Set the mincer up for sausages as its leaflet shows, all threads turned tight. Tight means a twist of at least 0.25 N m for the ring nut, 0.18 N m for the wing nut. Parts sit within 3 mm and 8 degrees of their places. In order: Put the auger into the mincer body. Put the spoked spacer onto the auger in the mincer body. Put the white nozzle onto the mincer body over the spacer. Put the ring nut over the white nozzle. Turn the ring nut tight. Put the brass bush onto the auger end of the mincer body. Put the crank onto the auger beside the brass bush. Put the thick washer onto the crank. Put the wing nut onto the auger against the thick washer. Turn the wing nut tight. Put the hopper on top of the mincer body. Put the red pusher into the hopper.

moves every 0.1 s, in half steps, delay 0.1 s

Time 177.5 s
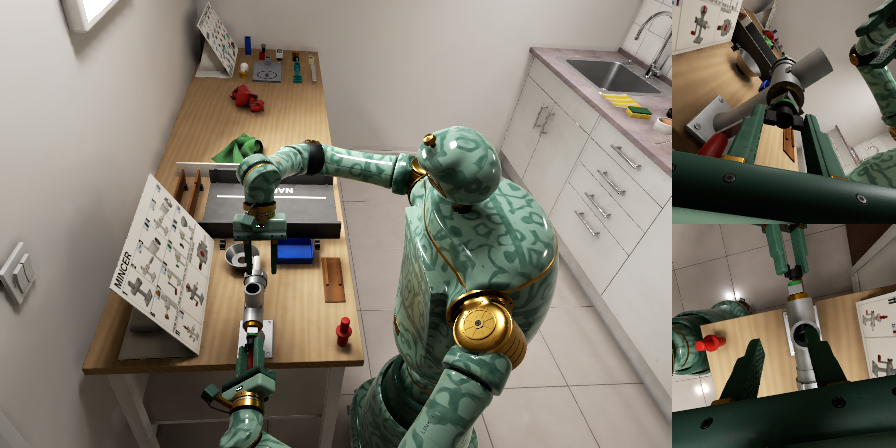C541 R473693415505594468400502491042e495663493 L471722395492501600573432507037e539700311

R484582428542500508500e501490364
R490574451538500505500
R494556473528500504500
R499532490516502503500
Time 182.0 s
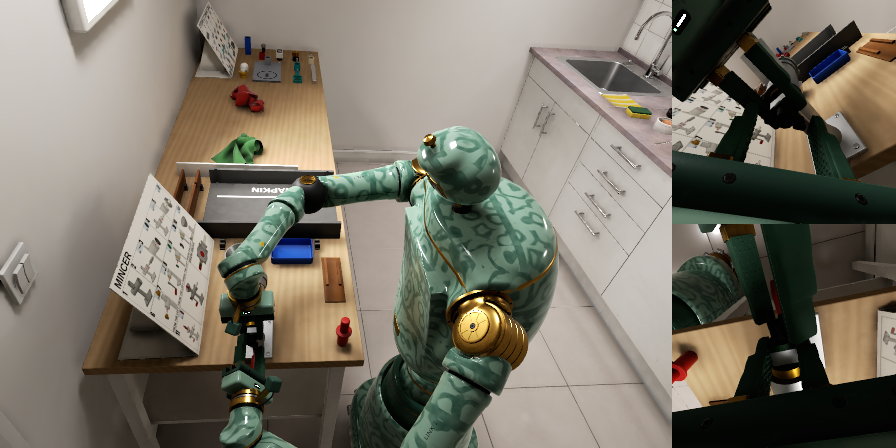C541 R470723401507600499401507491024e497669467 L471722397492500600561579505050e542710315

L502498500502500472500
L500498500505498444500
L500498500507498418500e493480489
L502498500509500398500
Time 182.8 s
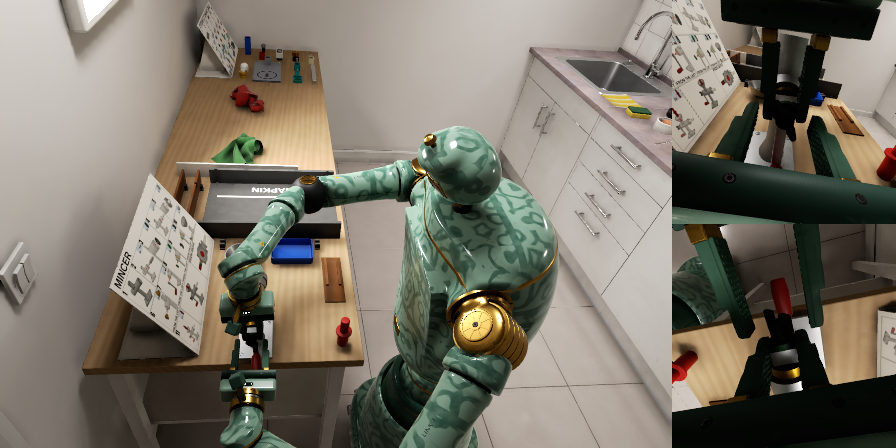C541 R470723401507600499401507491024e497669467 L471722397492500600599493508050e540705313

L502500500509498388500e491476489
L502498500509500388500
L500498500509500388500
L500498500509498388500
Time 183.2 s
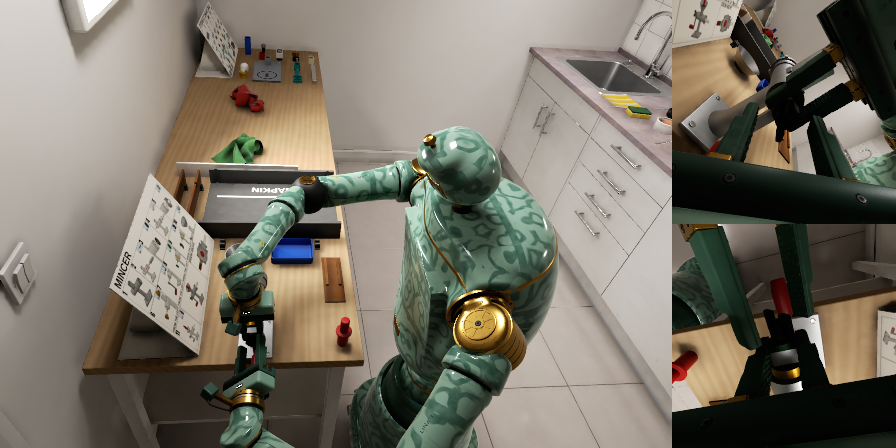C541 R470723401507600499401507491024e497669467 L471722397492500600562422505050e538700311

L502500500507498388500
L502500500507500388500e486470495
L502498500509500388500
L500498500509500388500
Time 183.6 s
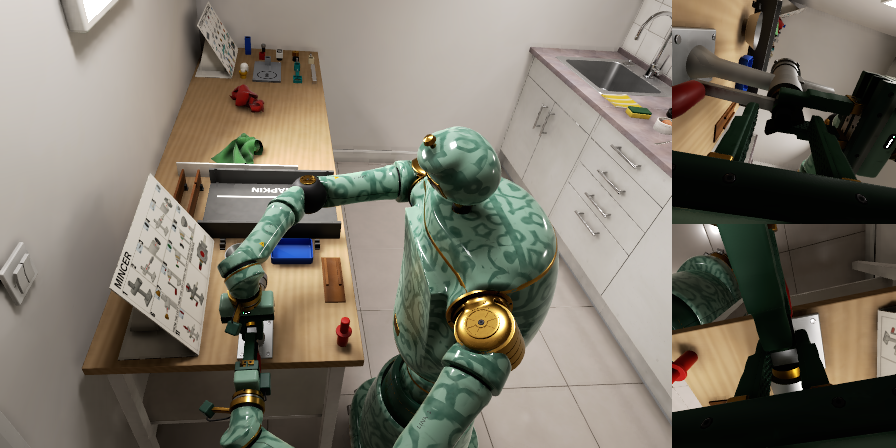C541 R470723401507600499401507491024e497669467 L471722396492501600474403499050e535693310

L502500500509500388500
L502498502509500388500
L502498502509500388500e484470503
L502498500507500388500
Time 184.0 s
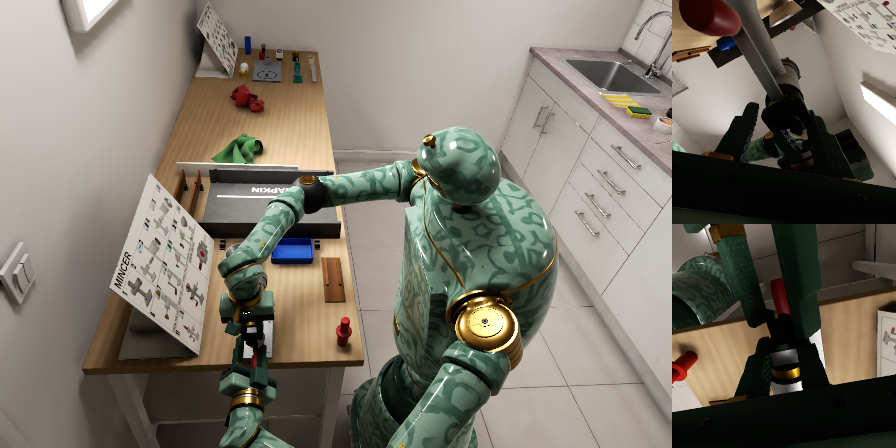C541 R470723401507600499401507491024e497669467 L471722396492500600412454493050e532688310

L500500500507500388500
L502500500509500390500
L500498500509498390500
L502498500509500388500e483470507
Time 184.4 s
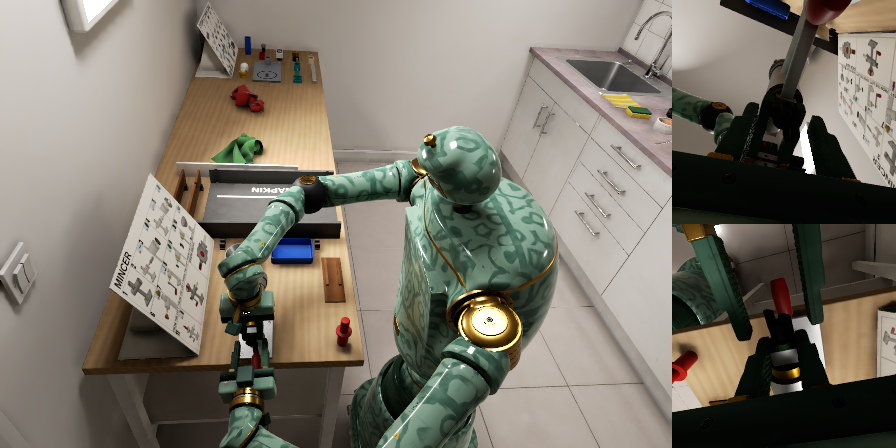C541 R470723401507600499401507491024e497669467 L471722396492500600403524492050e529684310

L502500502510500386500
L500500502507500388500
L502498500509500390500
L502498500509500390500
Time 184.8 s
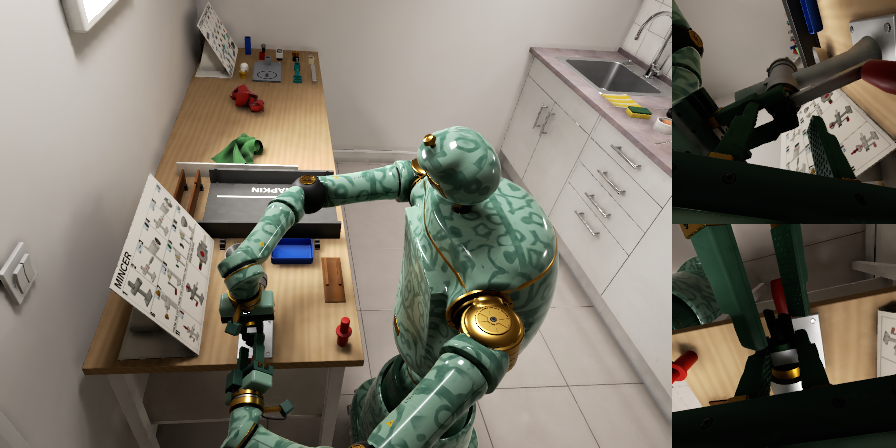C541 R470723401507600499401507491024e497669467 L471722396492501600461592496050e525677313

L502498500509500388500e494488505
L500498500509500390500
L502500500508500406500e494490505
L502500502506500428500
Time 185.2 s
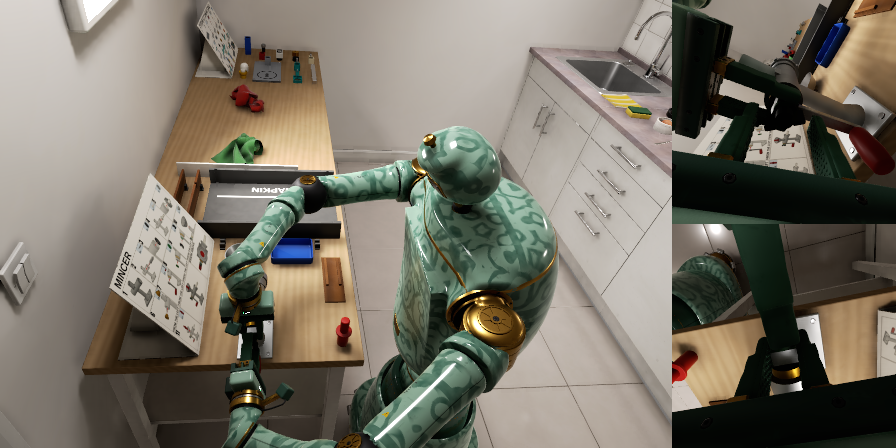C541 R470723401507600499401507491024e497669467 L471722396492500600531595502050e524675314

L502498500504500458500
L500498500
hold
hold
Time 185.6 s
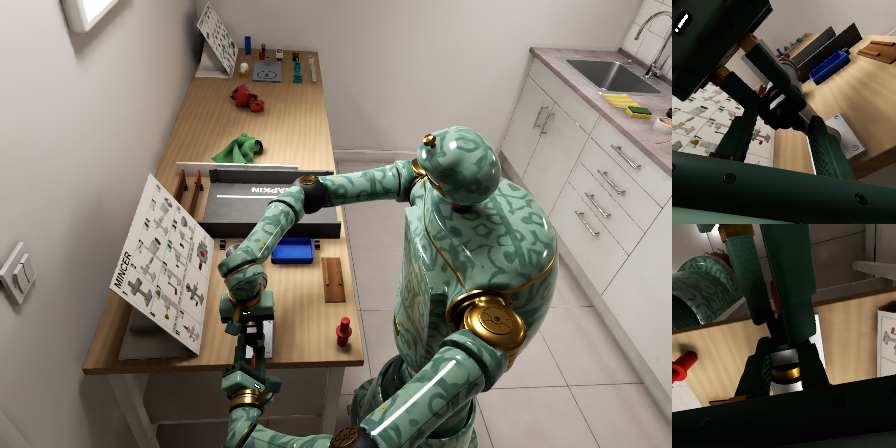C541 R470723401507600499401507491024e497669467 L471722396492500600562578505050e523673315

L502498500500500502460
L502498500500500500460
L502498500500500500460
L500498502500500500490
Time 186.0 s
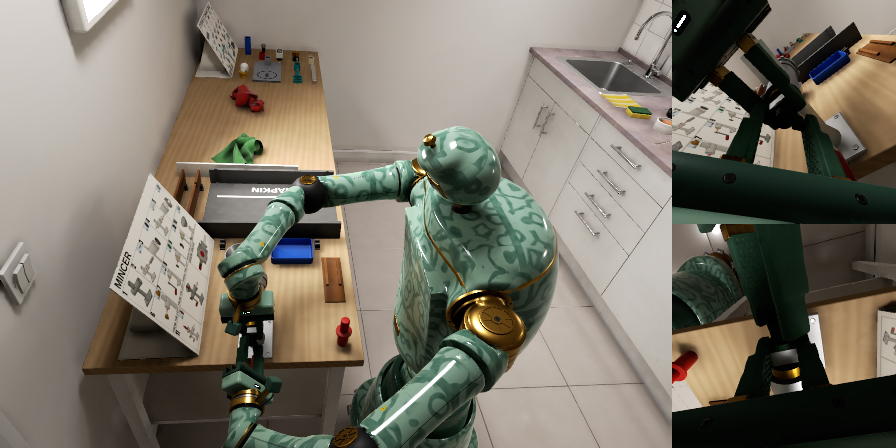C541 R470723401507600499401507491024e497669467 L471722396492500600562579505037e523673315

L500498502499500506490
L500498500498500528490
L500498500495500556500
L500498500493500584500
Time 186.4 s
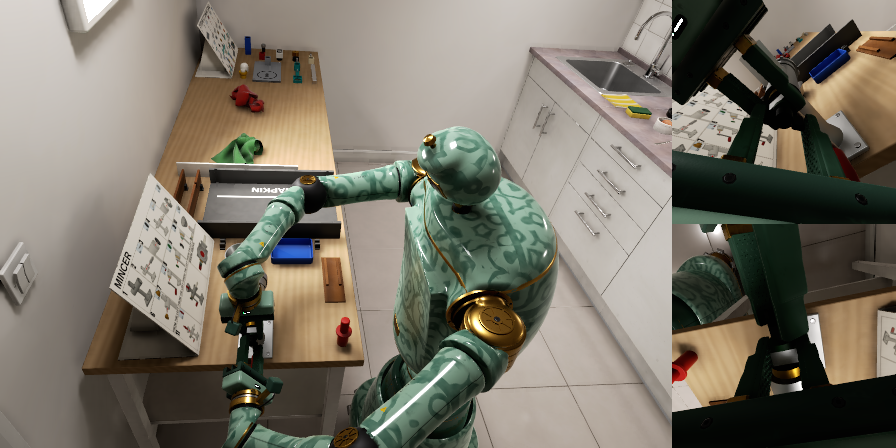C541 R470723401507600499401507491024e497669467 L471722396492500600555583504037e523674314

L500498500491500602500
L502498500491500610500
L502498500493500612500
L500500500493500612500
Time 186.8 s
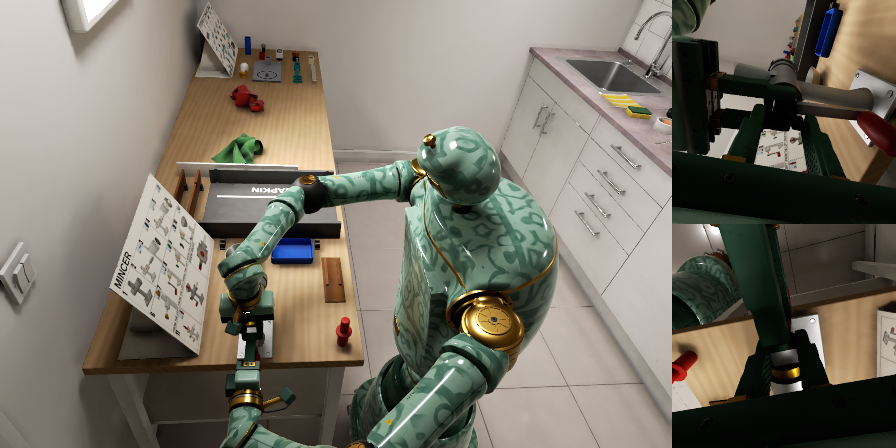C541 R470723401507600499401507491024e497669467 L471722396492501600479598497037e528681311

L500500500490500614500e512524495
L500498500491500612500
L500498500491500612500
L500500500491500612500
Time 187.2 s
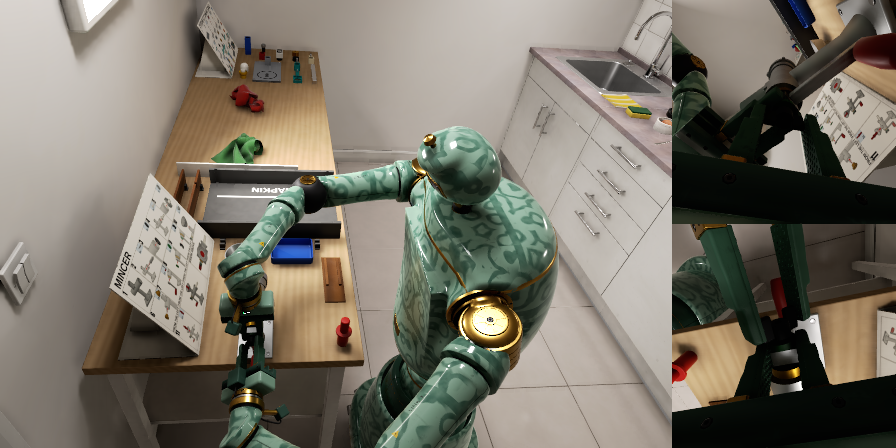C541 R470723401507600499401507491024e497669467 L471722396492501600414550493037e531686310

L502500500491500612500
L502500500491500612500
L500500500491502612500
L500500500491502612500e508520503
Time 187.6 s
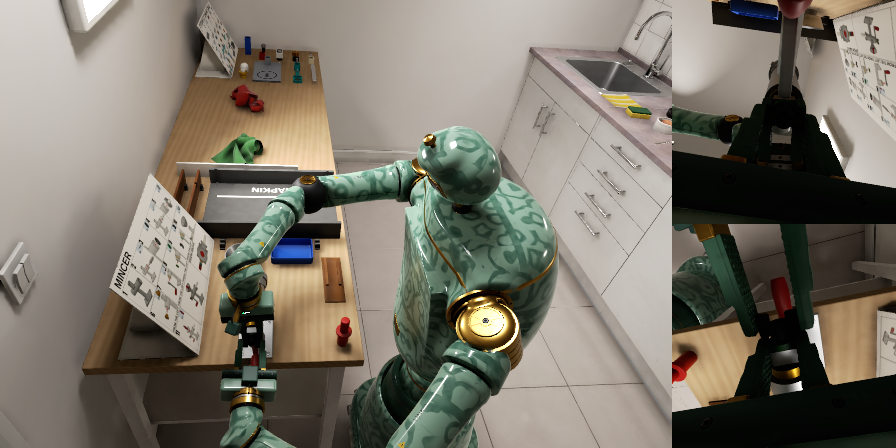C541 R470723401507600499401507491024e497669467 L471722396492501600402480492037e533691310

L502500500491502612500
L502500500491502612500
L500500500489502611500
L500500500488500613500
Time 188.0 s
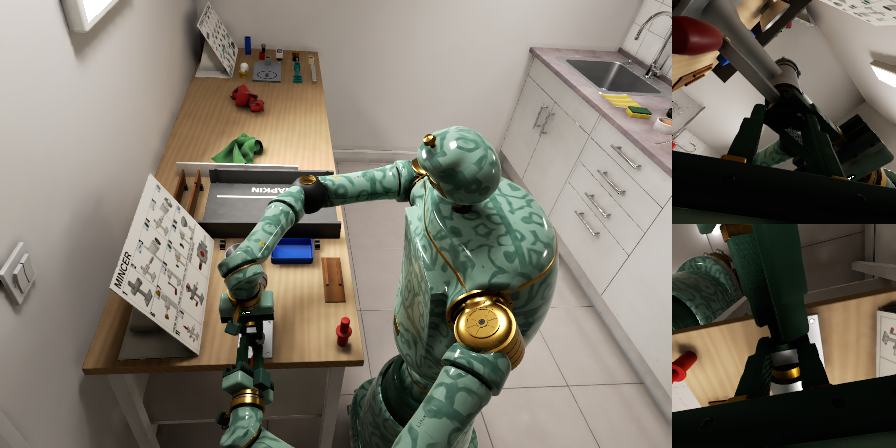C541 R470723401507600499401507491024e497669467 L471722396492500600457410496037e536697310

L500500500489500611500
L500500500489500611500e508516505
L500500500489500611500
L500500500488500613500
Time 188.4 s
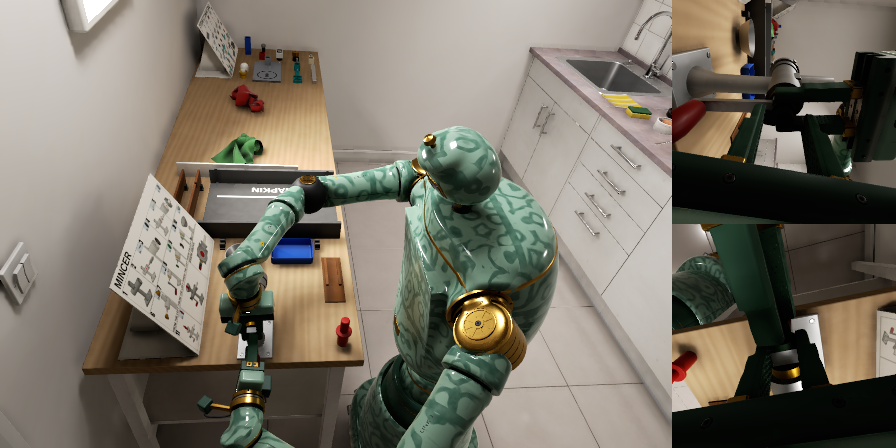C541 R470723401507600499401507491024e497669467 L471722397492500600537407503037e539702312

L500500500489500611500
L500500500489500611500
L500500500489500611500
L500498500489500611500e505514506
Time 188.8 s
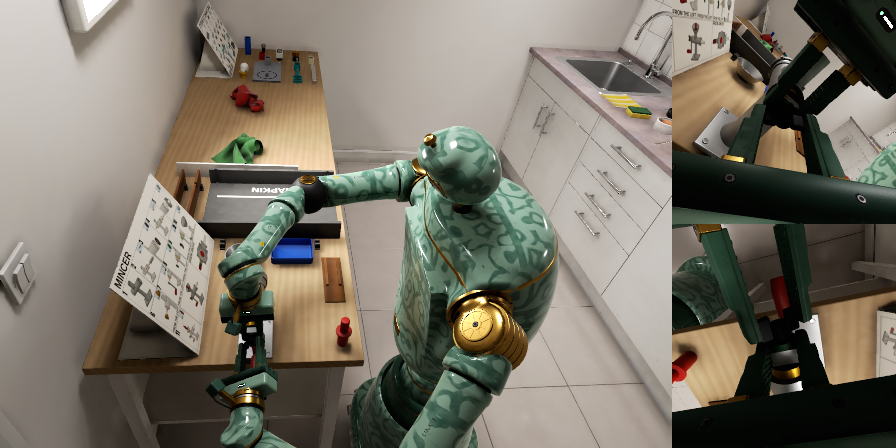C541 R470723401507600499401507491024e497669467 L471722397492500600593465508037e541707314

L500498500491500612500
L500498500491500612500
L500498500491500610500
L500498500492500596500
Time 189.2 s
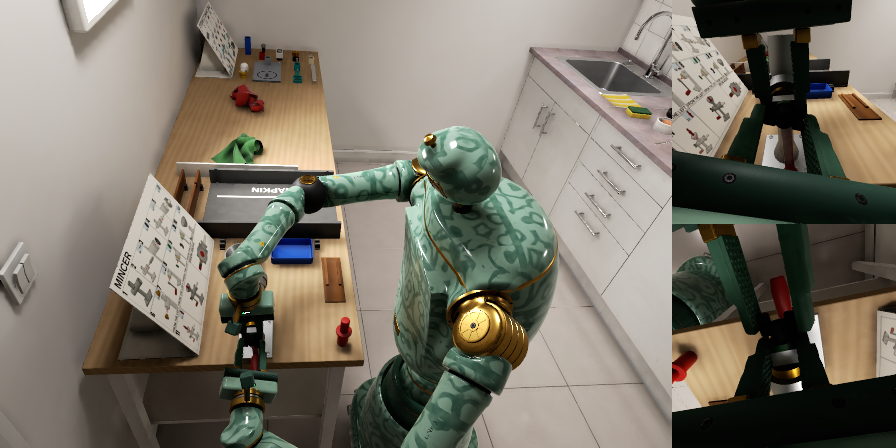C541 R470723401507600499401507491024e497669467 L471722397492500600589545507037e542711316

L500500500494500572500
L500500500496500542500
hold
hold
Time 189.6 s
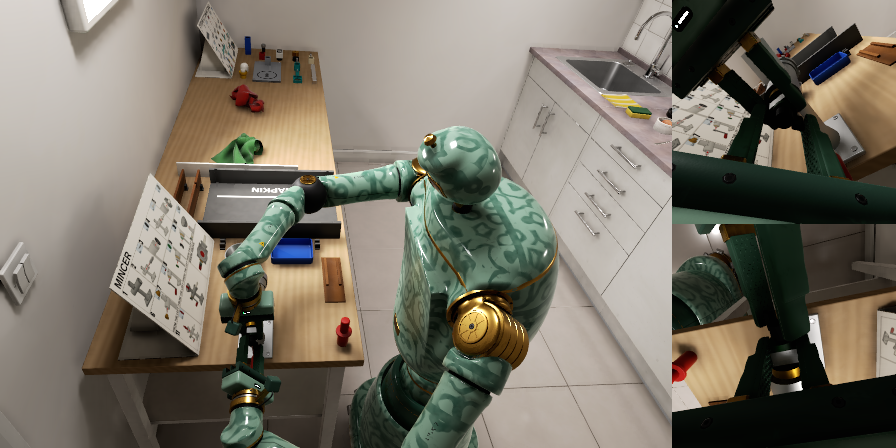C541 R470723401507600499401507491024e497669467 L471722397492500600561579505037e543712317

hold
L500498500498500498513
hold
hold
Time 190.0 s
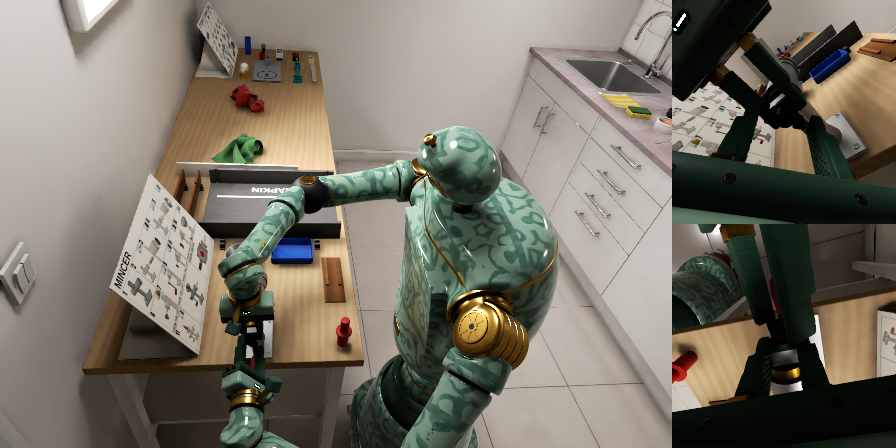C541 R470723401507600499401507491024e497669467 L471722396492500600561579505050e543712317

L502500502500500500500
L502500502501500486500
L502498500504500458500
L502498500506500430500e495484488
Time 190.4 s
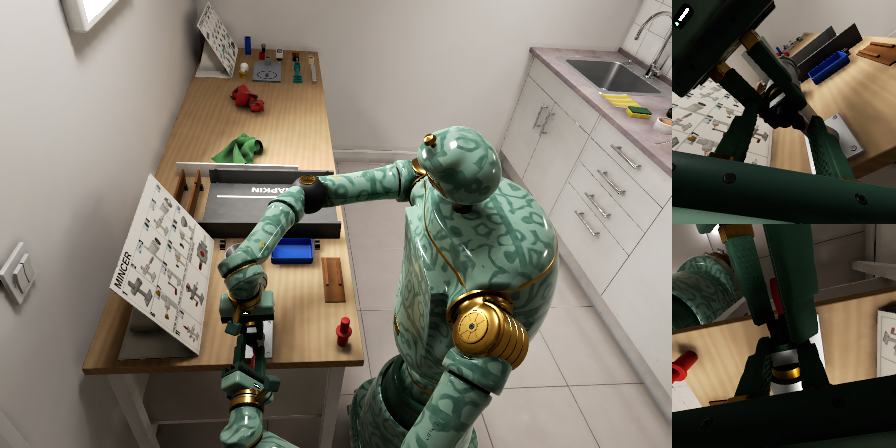C541 R470723401507600499401507491024e497669467 L471722397492501600571570505050e543712316

L502498500508498406500
L502498500509498392500
L502498500509500388500
L500498500509500388500
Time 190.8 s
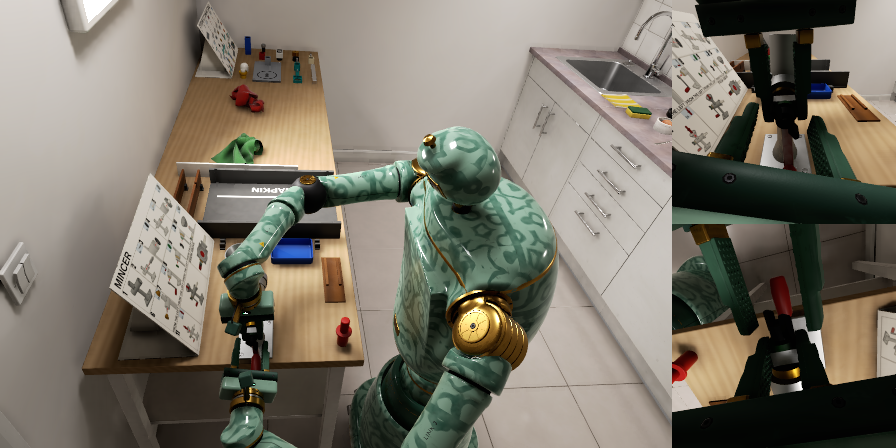C541 R470723401507600499401507491024e497669467 L471722397492500600600503508050e541708314

L500498500509498388500
L502500500509498388500e491476489
L502498500509500388500
L500498500509500388500
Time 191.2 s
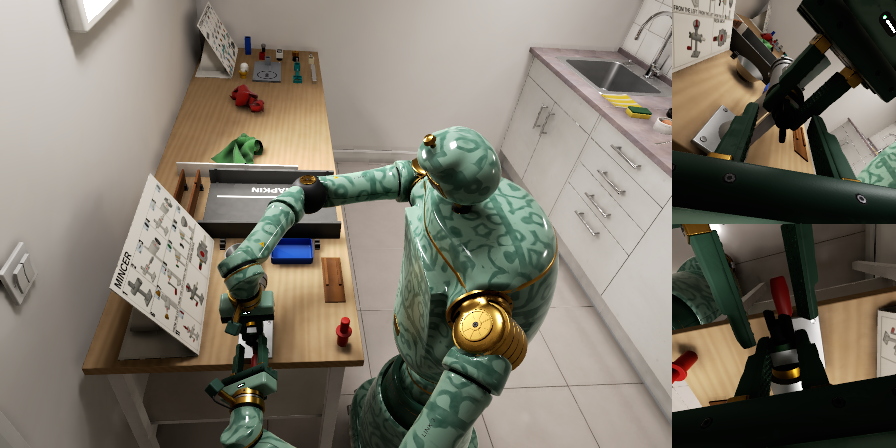C541 R470723401507600499401507491024e497669467 L471722397492500600576435506050e540705312

L500500500509498390500
L502500500507498388500
L502498502507500388500
L502498502509500390500e486472495
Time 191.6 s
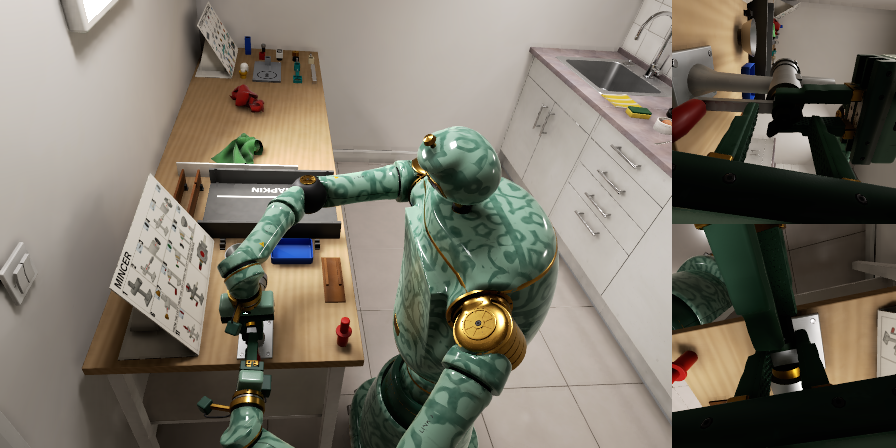C541 R470723401507600499401507491024e497669467 L471722397492501600505400501050e538700311

L500498500509500388500
L500498498509500388500
L502500500509498388500
L502500502507498388500
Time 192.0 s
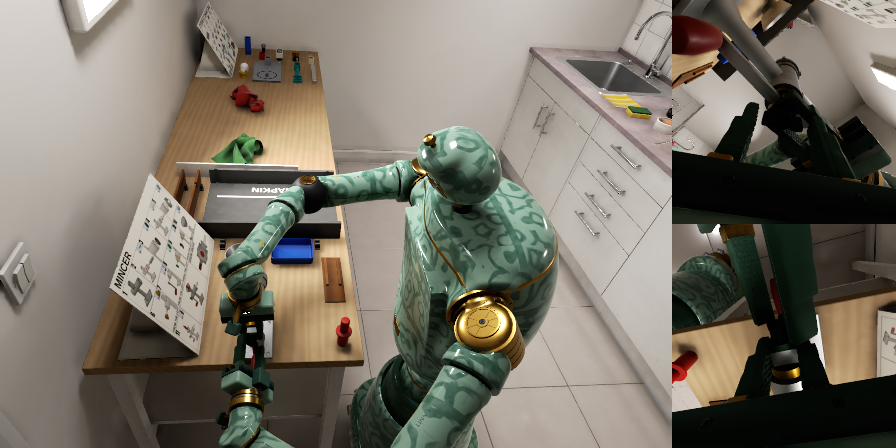C541 R470723401507600499401507491024e497669467 L471722396492500600423436494050e535694310

L502498502509500388500
L502498500509500388500
L502498500509500388500e484470501
L502498500510500386500
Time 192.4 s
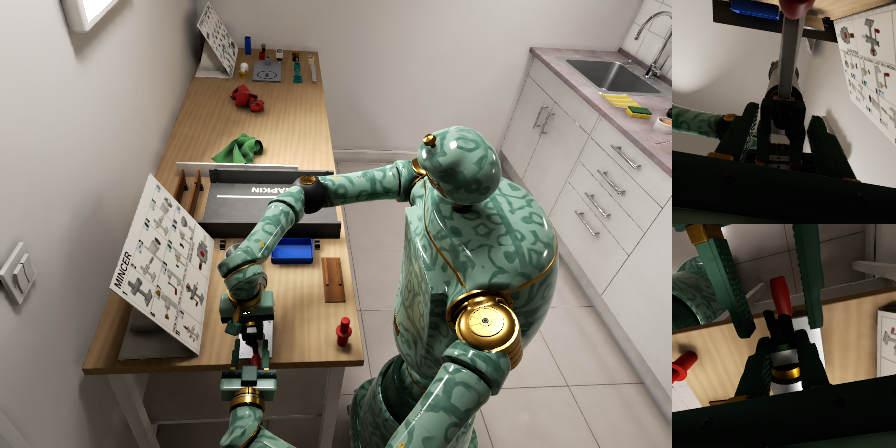C541 R470723401507600499401507491024e497669467 L471722397492501600400503492050e533690310

L502498502509500388500
L500500500509500388500
L500500500509500388500
L502498500509500388500e481468508
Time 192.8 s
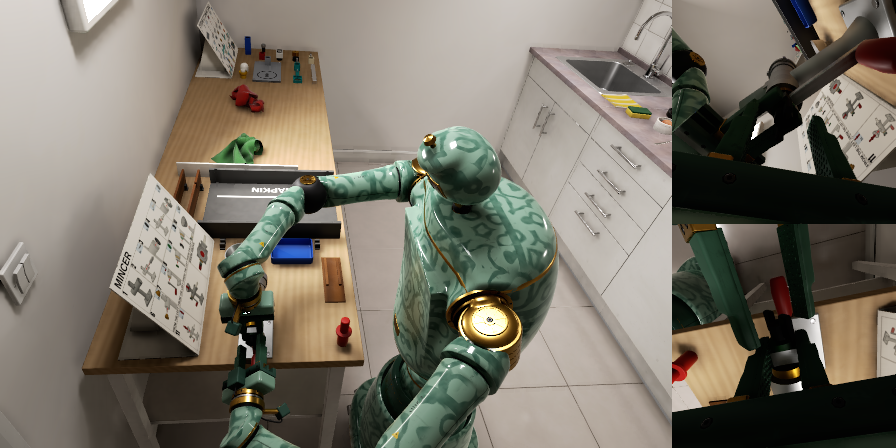C541 R470723401507600499401507491024e497669467 L471722396492500600443582495050e529683311

L502498502509500388500
L502498502507500388500
L502500502509500390500
L502498502509500398500
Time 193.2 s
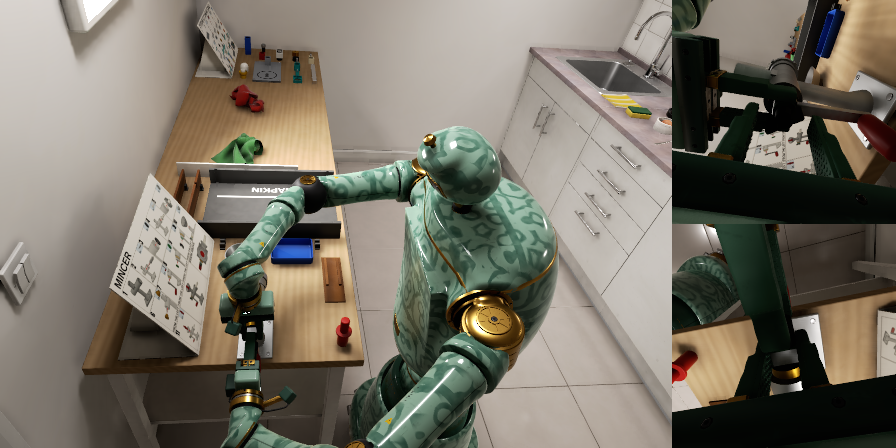C541 R470723401507600499401507491024e497669467 L471722397492500600522598501050e525677313

L500498500507500416500
L502498500505500444500
L502500500502500474500
hold
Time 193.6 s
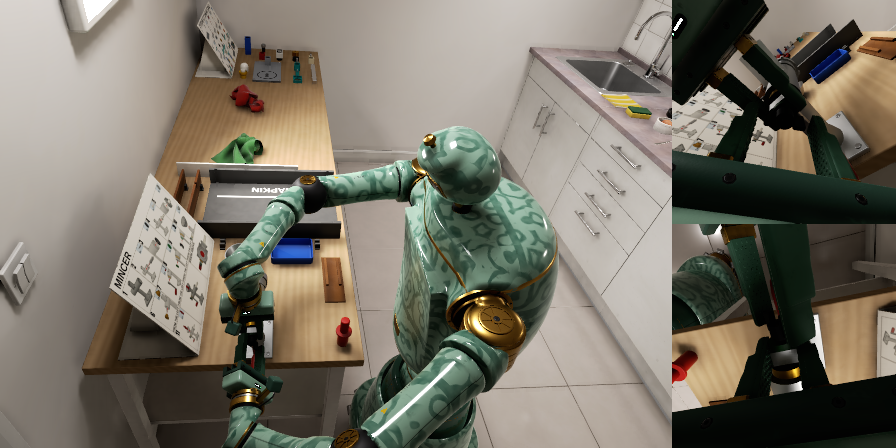C541 R470723401507600499401507491024e497669467 L471722397492500600561579505050e523674314

hold
hold
L502498500500500500460
L502498500500500500460
L500500500500500500460
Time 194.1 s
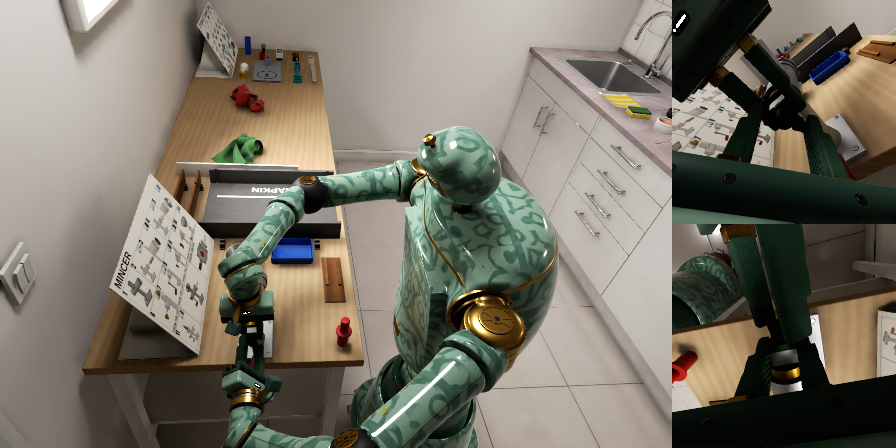C541 R470723401507600499401507491024e497669467 L471722397492500600562579505037e523674314

L500498500500500502490
L500498500499500516490
L500498500496500542490
L500498500494500570500
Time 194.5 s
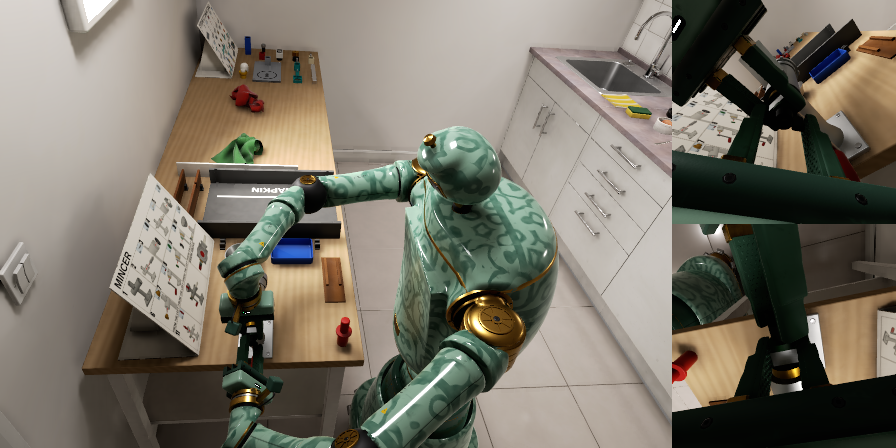C541 R470723401507600499401507491024e497669467 L471722397493500600550587503037e524675314

L500498500492500594500
L502500500491500608500e515522489
L502498500493500612500
L500498500493500612500
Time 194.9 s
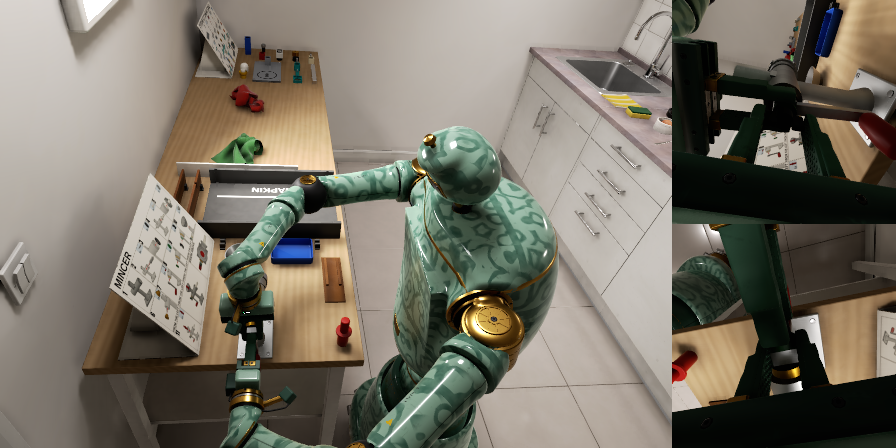C541 R470723401507600499401507491024e497669467 L471722397492501600478598498037e527680312

L500498500491500612500
L500498500491500612500
L502498500493500612500
L502500500493500612500
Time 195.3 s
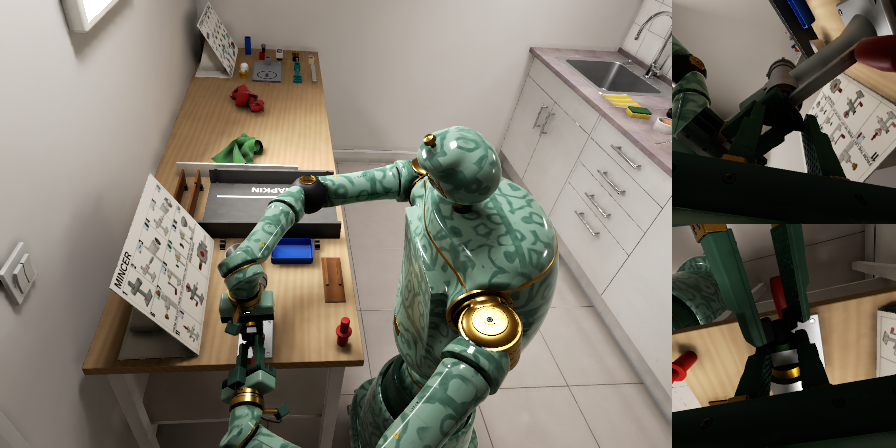C541 R470723401507600499401507491024e497669467 L471722397492501600419559493037e530684310

L500498500491502612500e510522499
L500498500491502612500
L502498500491502612500
L502500500491502612500
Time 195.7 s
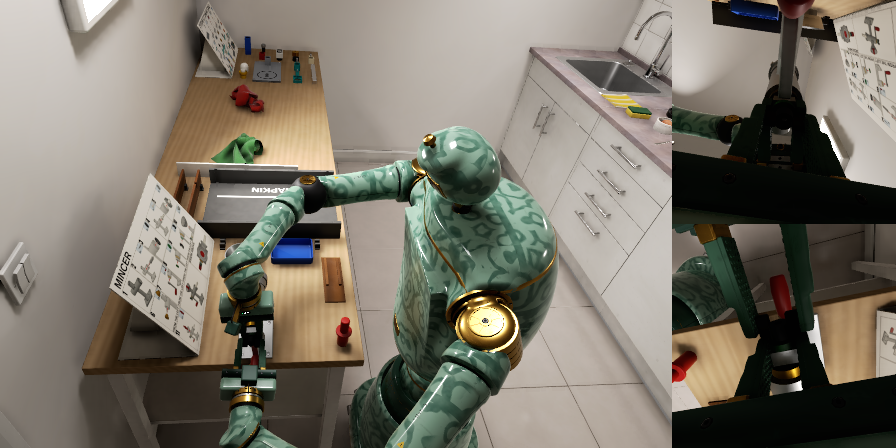C541 R470723401507600499401507491024e497669467 L471722397492501600405471492037e533691310

L502500500490502614500
L502500500491502612500e508518503
L502500500491502612500
L502500500489502611500
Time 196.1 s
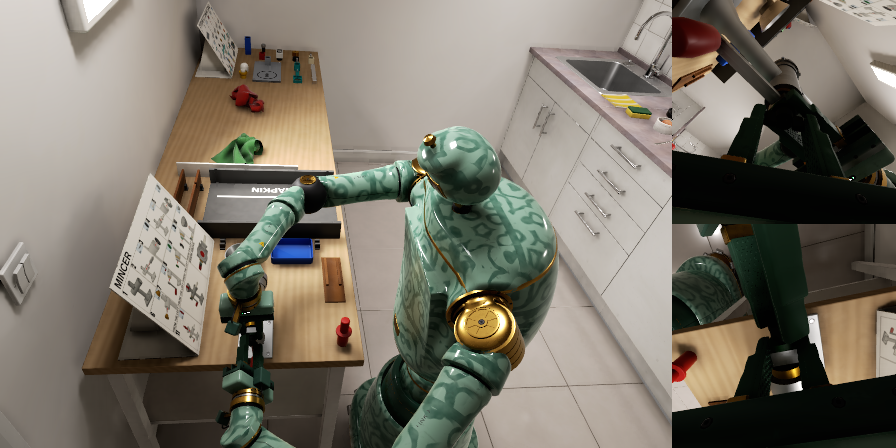C541 R470723401507600499401507491024e497669467 L471722397492500600448415496037e535695310

L502500500488502613500
L502500500489500611500
L500500500489500611500
L500500500489502611500
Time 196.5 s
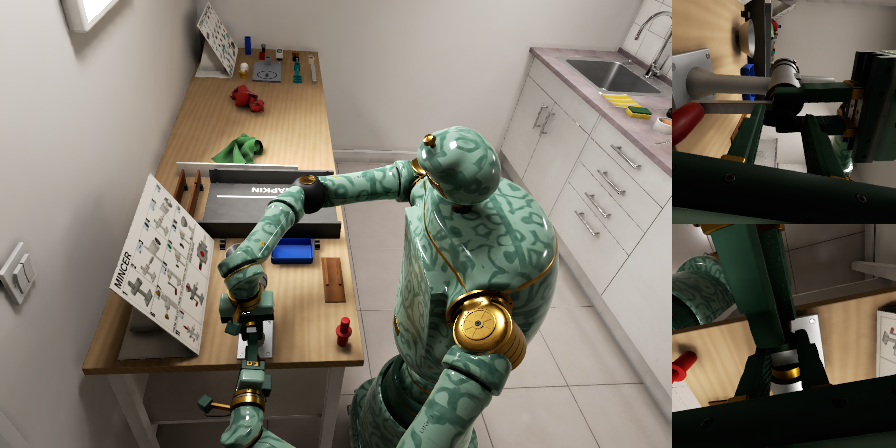C541 R470723401507600499401507491024e497669467 L471722397492500600538407503037e539702312

L500500500489502611500e505514506
L500500500489500611500
L500500500491500612500
L500500500491500612500
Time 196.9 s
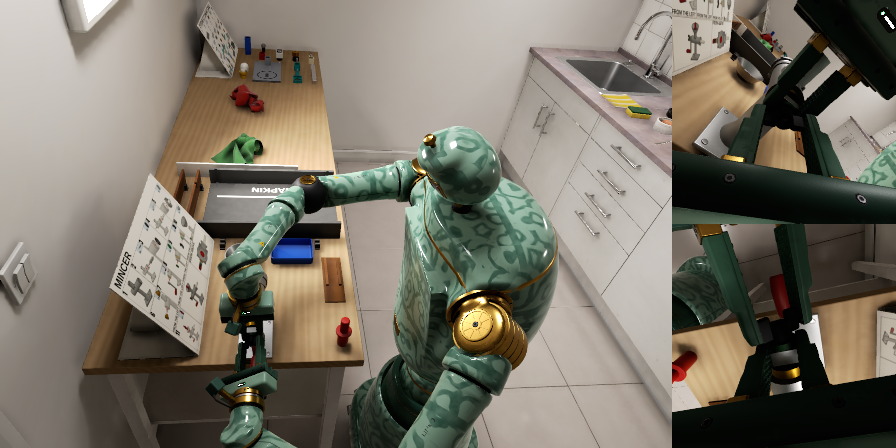C541 R470723401507600499401507491024e497669467 L471722397492500600589455507037e540705313

L500500500490500614500
L500500500491500612500
L500500500491500612500e505514506
L500498500489500601500
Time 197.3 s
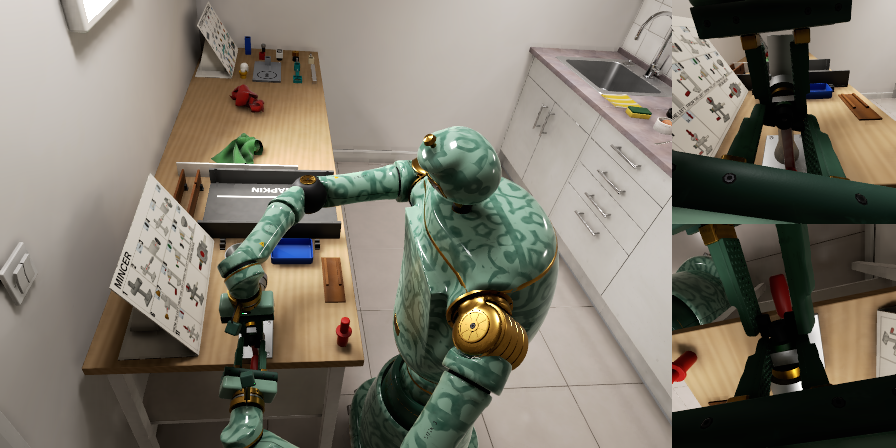C541 R470723401507600499401507491024e497669467 L471722397492500600593536507037e542710315

L500498500491500584500
L500500500495500558500
L500500500498500528500
hold
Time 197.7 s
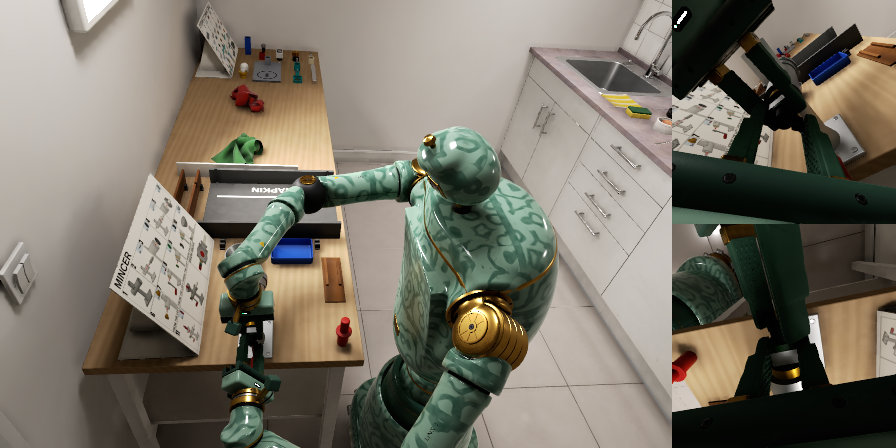C541 R470723401507600499401507491024e497669467 L471722397492500600561579505037e543712317

hold
L500500500498500498513
hold
L502498500
